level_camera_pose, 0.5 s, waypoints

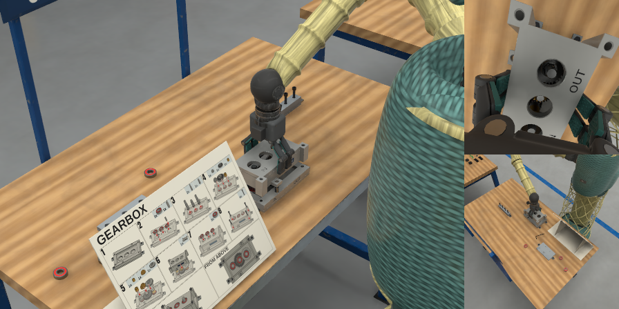R 68 1164 1514, 0 100 0, 77 -1 -64, 98. Base. Camera 1242, -1 60 80, 100 2 0
R517791629500600500577499436098 B500500500

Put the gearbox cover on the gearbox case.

R517792628500600500577500436088
